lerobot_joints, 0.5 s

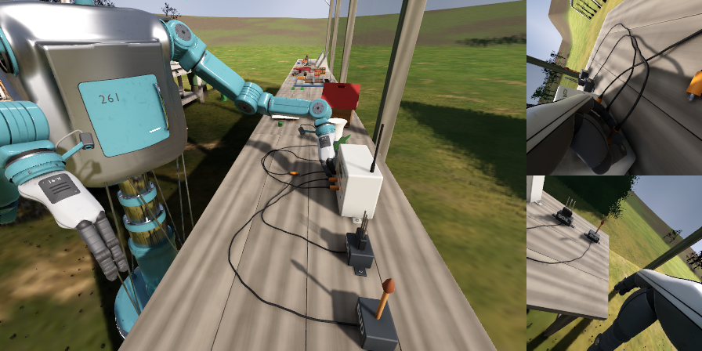R joints 14 19 -6 131 14 -100 18, 429 -245 153, 0 0 -100, 100 0 0, 96, tips 15 -12 123, 21 106 124, 4 106 125. L joints 36 37 -13 62 66 -64 -85, 562 414 37, 29 22 -93, -43 90 8, 1, tips 19 -35 106, 19 -58 109, 7 -45 63. Torso joints 367. Base. Camera 816 -310 450, -53 69 -49, 80 60 -1
{"right_j1.pos": 14.0, "right_j2.pos": 19.5, "right_j3.pos": -6.3, "right_j4.pos": 131.3, "right_j5.pos": 14.2, "right_j6.pos": -100.3, "right_j7.pos": 17.6, "right_grip.pos": 100, "right_thumb_x.pos": 15.0, "right_thumb_y.pos": -12.0, "right_thumb_z.pos": 123.1, "right_index_x.pos": 21.2, "right_index_y.pos": 105.6, "right_index_z.pos": 124.3, "right_middle_x.pos": 4.0, "right_middle_y.pos": 106.3, "right_middle_z.pos": 125.3, "left_j1.pos": 35.6, "left_j2.pos": 37.3, "left_j3.pos": -13.3, "left_j4.pos": 62.1, "left_j5.pos": 66.4, "left_j6.pos": -64.5, "left_j7.pos": -85.4, "left_grip.pos": 1, "left_thumb_x.pos": 18.7, "left_thumb_y.pos": -35.4, "left_thumb_z.pos": 105.8, "left_index_x.pos": 18.6, "left_index_y.pos": -58.3, "left_index_z.pos": 109.4, "left_middle_x.pos": 6.6, "left_middle_y.pos": -44.8, "left_middle_z.pos": 62.6, "t1.pos": 366.6, "forward.pos": 0.0, "left.pos": 0.0, "turn_left.pos": 0.0}

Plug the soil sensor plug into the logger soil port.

{"right_j1.pos": 14.0, "right_j2.pos": 19.5, "right_j3.pos": -6.3, "right_j4.pos": 131.3, "right_j5.pos": 14.2, "right_j6.pos": -100.3, "right_j7.pos": 17.6, "right_grip.pos": 100, "right_thumb_x.pos": 15.0, "right_thumb_y.pos": -12.0, "right_thumb_z.pos": 123.1, "right_index_x.pos": 21.2, "right_index_y.pos": 105.6, "right_index_z.pos": 124.3, "right_middle_x.pos": 4.0, "right_middle_y.pos": 106.3, "right_middle_z.pos": 125.3, "left_j1.pos": 35.6, "left_j2.pos": 37.4, "left_j3.pos": -13.3, "left_j4.pos": 62.1, "left_j5.pos": 66.4, "left_j6.pos": -64.4, "left_j7.pos": -85.4, "left_grip.pos": 12, "left_thumb_x.pos": 17.7, "left_thumb_y.pos": -28.4, "left_thumb_z.pos": 106.5, "left_index_x.pos": 17.1, "left_index_y.pos": -66.4, "left_index_z.pos": 107.6, "left_middle_x.pos": 6.6, "left_middle_y.pos": -43.8, "left_middle_z.pos": 67.6, "t1.pos": 366.6, "forward.pos": 0.0, "left.pos": 0.0, "turn_left.pos": 0.0}
